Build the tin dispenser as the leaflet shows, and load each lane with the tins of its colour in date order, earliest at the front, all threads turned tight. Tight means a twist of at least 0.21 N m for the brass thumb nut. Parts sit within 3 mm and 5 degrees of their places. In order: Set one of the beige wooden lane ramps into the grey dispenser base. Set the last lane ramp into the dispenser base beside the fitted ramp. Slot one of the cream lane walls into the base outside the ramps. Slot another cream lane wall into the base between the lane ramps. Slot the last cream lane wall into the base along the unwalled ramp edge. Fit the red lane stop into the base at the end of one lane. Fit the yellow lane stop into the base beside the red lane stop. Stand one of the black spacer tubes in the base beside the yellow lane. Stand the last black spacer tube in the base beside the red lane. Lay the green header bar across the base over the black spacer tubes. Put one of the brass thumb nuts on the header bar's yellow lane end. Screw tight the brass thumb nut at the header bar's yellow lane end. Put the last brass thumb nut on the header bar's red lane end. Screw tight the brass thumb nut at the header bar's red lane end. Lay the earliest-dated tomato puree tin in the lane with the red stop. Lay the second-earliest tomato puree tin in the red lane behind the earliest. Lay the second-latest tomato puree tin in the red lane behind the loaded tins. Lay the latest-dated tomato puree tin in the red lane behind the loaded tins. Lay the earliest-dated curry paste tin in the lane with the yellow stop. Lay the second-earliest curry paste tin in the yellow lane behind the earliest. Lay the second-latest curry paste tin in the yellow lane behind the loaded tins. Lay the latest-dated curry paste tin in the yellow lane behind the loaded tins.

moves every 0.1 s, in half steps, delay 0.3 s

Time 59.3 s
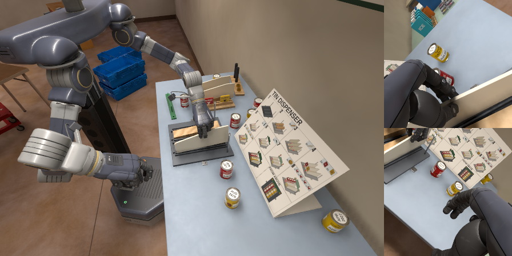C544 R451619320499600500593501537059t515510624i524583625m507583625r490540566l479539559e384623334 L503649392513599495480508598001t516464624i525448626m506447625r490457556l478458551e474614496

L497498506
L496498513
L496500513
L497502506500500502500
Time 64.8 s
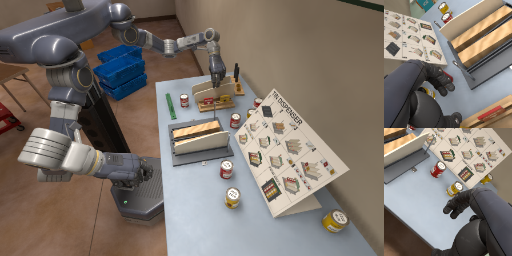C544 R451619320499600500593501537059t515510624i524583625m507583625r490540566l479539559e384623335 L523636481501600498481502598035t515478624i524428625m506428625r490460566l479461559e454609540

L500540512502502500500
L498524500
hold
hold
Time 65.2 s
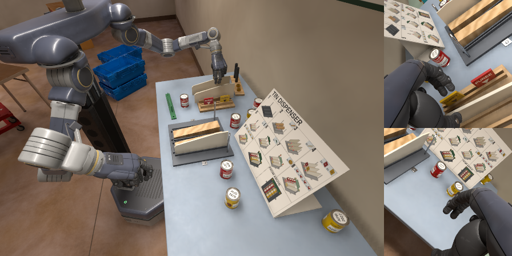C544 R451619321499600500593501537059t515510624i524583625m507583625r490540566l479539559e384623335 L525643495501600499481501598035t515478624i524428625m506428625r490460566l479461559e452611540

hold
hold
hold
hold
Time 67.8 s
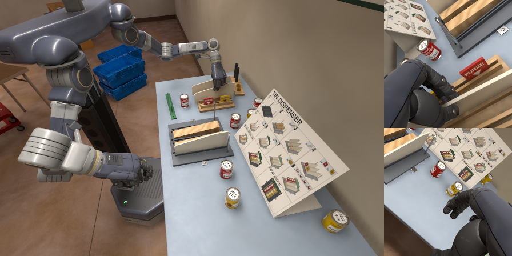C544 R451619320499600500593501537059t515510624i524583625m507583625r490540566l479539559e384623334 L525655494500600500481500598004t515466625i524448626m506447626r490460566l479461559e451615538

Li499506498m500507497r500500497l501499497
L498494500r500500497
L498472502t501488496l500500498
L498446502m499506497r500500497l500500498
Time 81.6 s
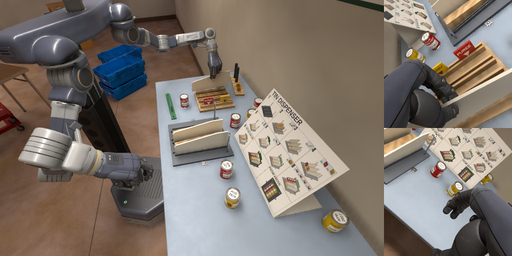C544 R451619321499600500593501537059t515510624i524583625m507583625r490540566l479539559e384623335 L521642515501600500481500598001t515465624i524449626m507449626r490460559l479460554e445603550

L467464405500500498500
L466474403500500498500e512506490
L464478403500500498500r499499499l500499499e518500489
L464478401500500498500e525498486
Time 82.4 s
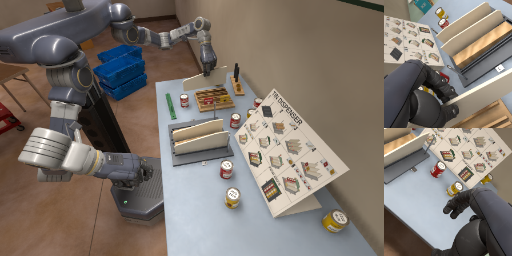C544 R451619320499600500593501537059t515510624i524583625m507583625r490540566l479539559e384623335 L509623477504600501481499598001t515465624i524449626m507449626r490458556l478458551e452602547

L466484403e551486462
L464500403498500498500e549492454
L467520409498500498500e541502450
L474552429501500496500e521522459
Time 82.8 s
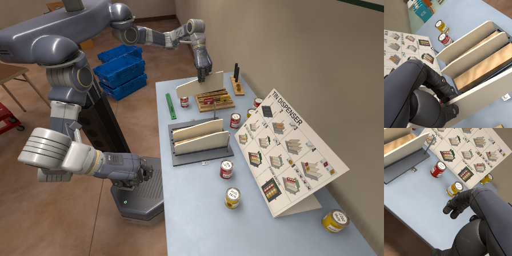C544 R451619320499600500593501537059t515510624i524583625m507583625r490540566l479539559e384623334 L502619455506600502481499598001t515465624i524449626m507449626r490458556l478458551e463599539

L480578450e499540471
L488592476498500498500e478550488
L495592495499500496500e467550501
L498574502e469540503
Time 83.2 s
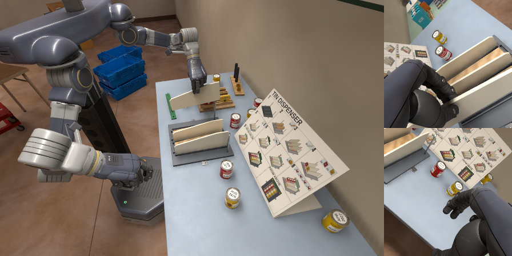C544 R451619320499600500593501537059t515510624i524583625m507583625r490540566l479539559e384623335 L496627436508600503481499598001t515465624i524449626m507449626r490458556l478458551e468603530

L497552504e478526500
L497526504
hold
hold
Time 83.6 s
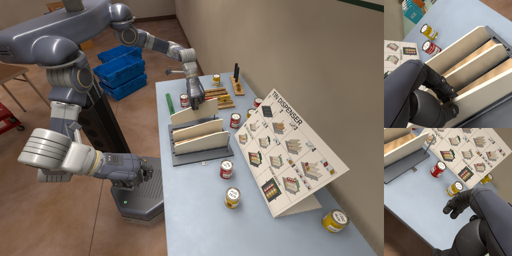C544 R451619320499600500593501537059t515510624i524583625m507583625r490540566l479539559e384623335 L495645434510600502481500598001t515465624i524449626m507449626r490458556l478458551e462612530

hold
hold
hold
L497498504
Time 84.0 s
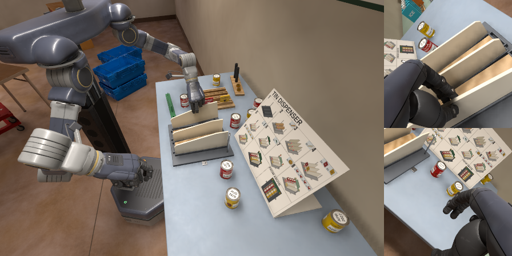C544 R451619320499600500593501537059t515510624i524583625m507583625r490540566l479539559e384623335 L495648434510599502481500598001t515465624i524449626m507449626r490458556l478458551e461612530

hold
hold
hold
L500498500498502500500
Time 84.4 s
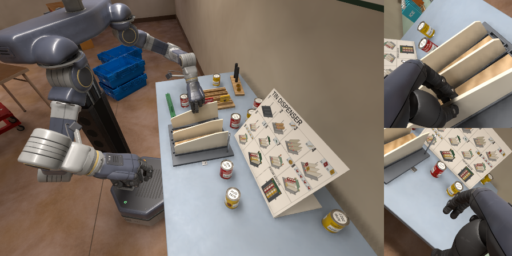C544 R451619320499600500593501537059t515510624i524583625m507583625r490540566l479539559e384623335 L495647434510599502481500598001t515465624i524449626m507449626r490458556l478458551e461612530

L500498498494504501500
L500500498494504501500
L500504500
L498508502
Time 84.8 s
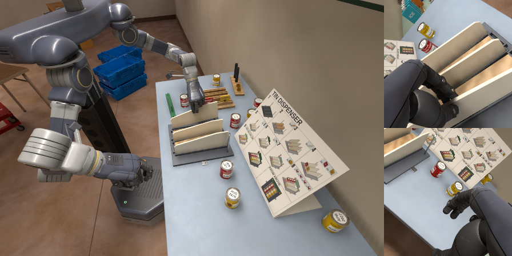C544 R451619320499600500593501537059t515510624i524583625m507583625r490540566l479539559e384623335 L495647434509600500483502598001t515465624i524449626m507449626r490458556l478458551e461613531

L498508502
L500506500
L501504496
hold
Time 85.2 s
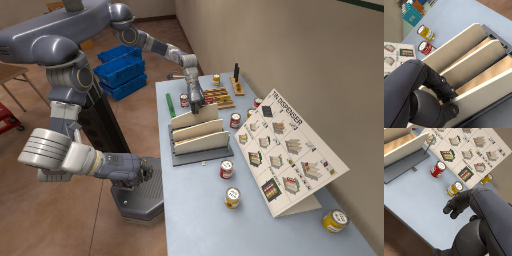C544 R451619320499600500593501537059t515510624i524583625m507583625r490540566l479539559e384623335 L495649433509600499484503599001t515465624i524449626m507449626r490458556l478458551e460614530

L497498506
L496498511
L494500511
L495502505500500502500t502486495i499505497m499506497r500499500
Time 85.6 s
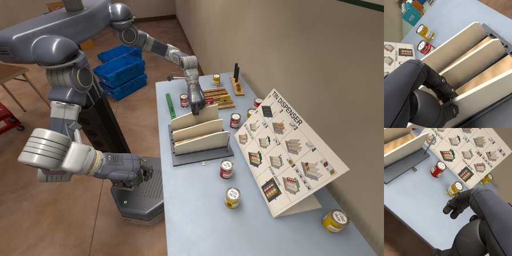C544 R451619320499600500593501537059t515510624i524583625m507583625r490540566l479539559e384623335 L495650433509600499484503599001t515465624i524449626m507449626r490458556l478458551e460614530

L496504497
L497506495499500504500
L496508497499500506500
L498508502499500506500
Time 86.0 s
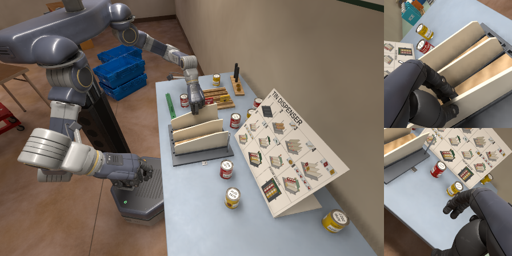C544 R451619320499600500593501537059t515510624i524583625m507583625r490540566l479539559e384623335 L495651434508600499483503599001t516464624i524448625m507449626r490457556l478458551e459615531

L502508502499500506500t501488496i498507498
L504508503499500506500
L505512505499500506500
L505516505499500504500
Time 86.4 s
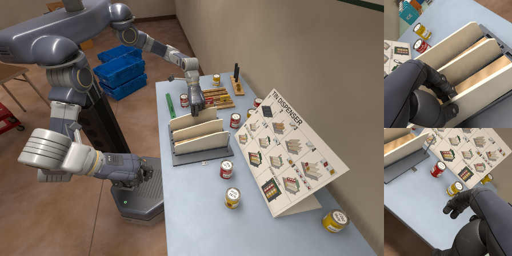C544 R451619320499600500593501537059t515510624i524583625m507583625r490540566l479539559e384623335 L494653433504600498483503599001t516464624i524447625m507448626r490457556l478458551e459615530

L500498502500500498500
L497496504502500498500
hold
hold
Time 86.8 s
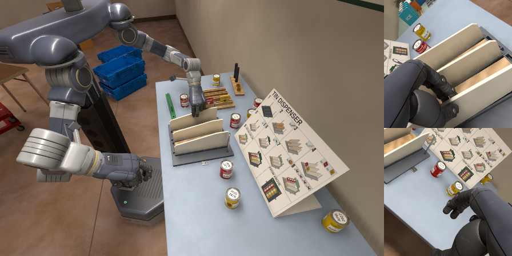C544 R451619320499600500593501537059t515510624i524583625m507583625r490540566l479539559e384623335 L494653433502600497483503599001t516464624i524448626m507448626r490457556l478458551e459615529

hold
hold
L497488504
L499478504
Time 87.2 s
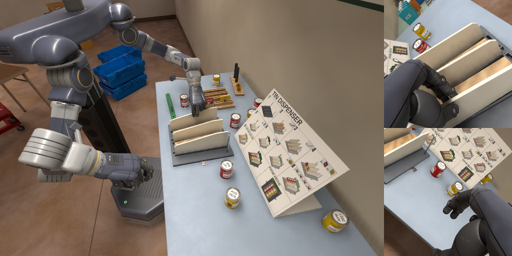C544 R451619320499600500593501537059t515510624i524583625m507583625r490540566l479539559e384623335 L495653433502600497483503599001t516464624i524448626m507448626r490457556l478458551e459615529

L499476504499500496500
L497480504497502491500
L499488504498504487500
L499494504498504487500
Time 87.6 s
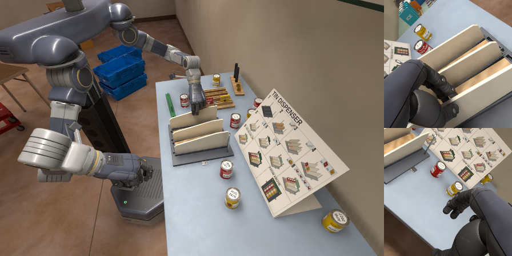C544 R451619320499600500593501537059t515510624i524583625m507583625r490540566l479539559e384623335 L495649433503600497484503599001t516464624i524448626m507448626r490457556l478458551e460614530

L498496502499502492500
hold
hold
hold
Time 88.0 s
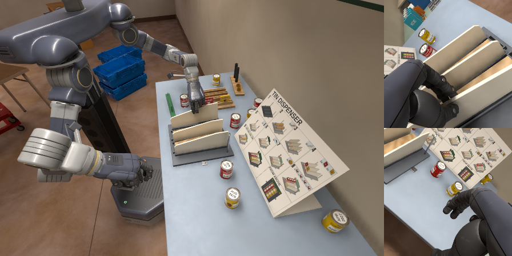C544 R451619320499600500593501537059t515510624i524583625m507583625r490540566l479539559e384623335 L495648434511599496486505599001t516464624i524448626m507448626r490457556l478458551e458615531

hold
hold
L497500504t499488496
hold
hold
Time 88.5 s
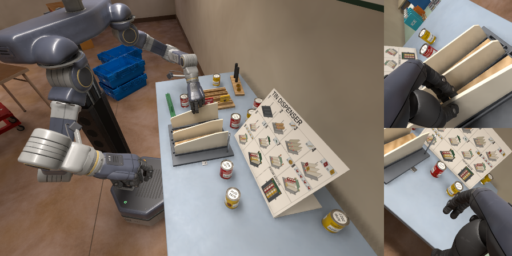C544 R451619320499600500593501537059t515510624i524583625m507583625r490540566l479539559e384623335 L495648434511599496486505599001t516464624i524448626m507448626r490457556l478458551e458615531

hold
L500498502500500498500
L500498500499500496500
L500500500
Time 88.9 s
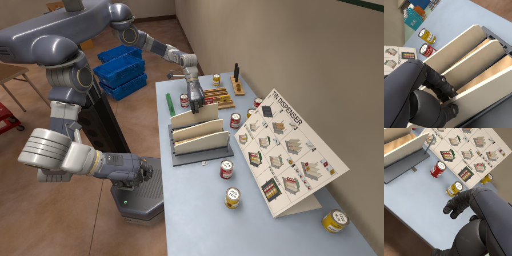C544 R451619320499600500593501537059t515510624i524583625m507583625r490540566l479539559e384623335 L495648434511599496486505599001t515464624i524448626m507448626r490457556l478458551e458615531

L500504500
L498508502
L498508502
L498506500
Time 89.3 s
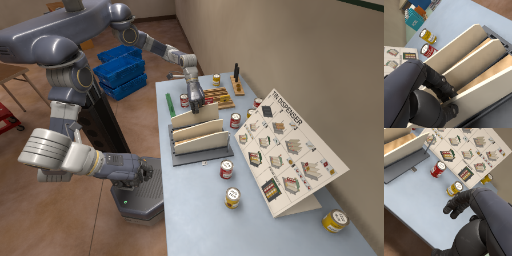C544 R451619320499600500593501537059t515510624i524583625m507583625r490540566l479539559e384623335 L495648434513599496486506599001t515464624i524448626m507448626r490457556l478458551e458615531

L499504496
hold
L499498506
L496498511
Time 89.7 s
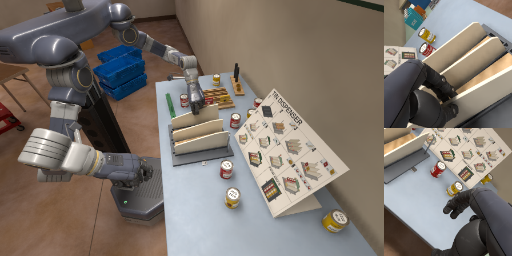C544 R451619320499600500593501537059t515510624i524583625m507583625r490540566l479539559e384623335 L495650433513599496486506599001t515464624i524448626m507448626r490457556l478458551e457616531

L494500511
L495502503498502500500
L496506497498502502500
L496508497499500504500
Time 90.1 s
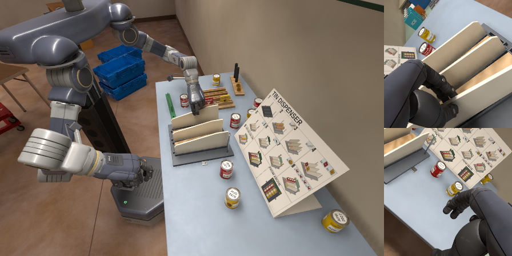C544 R451619320499600500593501537059t515510624i524583625m507583625r490540566l479539559e384623335 L495651434513599496486506599001t515464624i524448626m507448626r490457556l478458551e456616532

L498508498499500504500
L498508500499500506500
L500508502499500506500
L501510504499500506500
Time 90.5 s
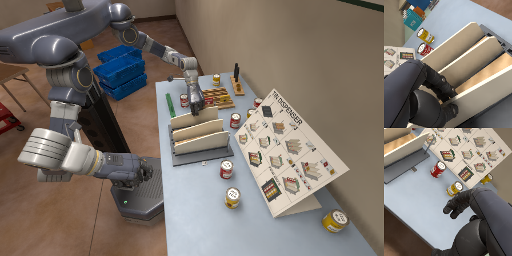C544 R451619320499600500593501537059t515510624i524583625m507583625r490540566l479539559e384623335 L495652434511599495487507599001t515464624i524448626m507448626r490457556l478458551e456617531

L503514505499500506500e502498500
L498498502500500500500e502500498
L498498502502500498500
hold
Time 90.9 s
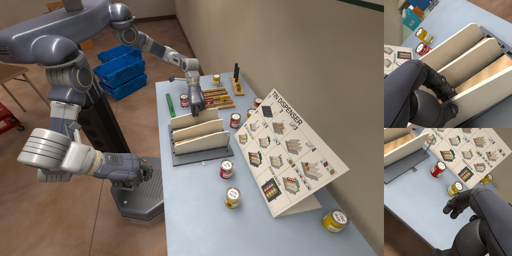C544 R451619320499600500593501537059t515510624i524583625m507583625r490540566l479539559e384623335 L495653433506600493486508599001t515464624i524448625m507448626r490457556l478458551e456617531

Lt501488496
hold
hold
L497488504500500502500
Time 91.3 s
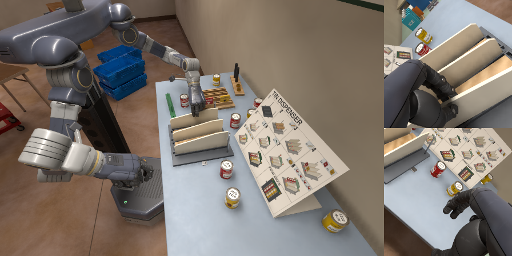C544 R451619320499600500593501537059t515510624i524583625m507583625r490540566l479539559e384623334 L495653433506600494486507599001t515464624i524448625m507448626r490457556l478458551e456617530

L497478504
L499476504499498496500
L497482504498494489500
L497488504498492487500
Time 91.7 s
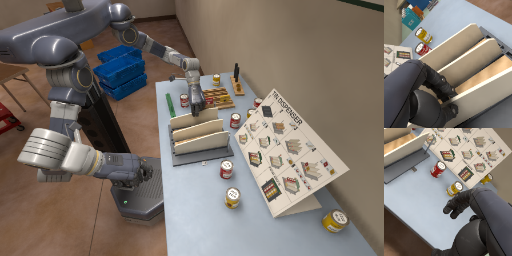C544 R451619320499600500593501537059t515510624i524583625m507583625r490540566l479539559e384623334 L495651433505600494486507599001t515464624i524448626m507448626r490457556l478458551e457616531

L495492503498494487500
L497496504497498491500
hold
hold
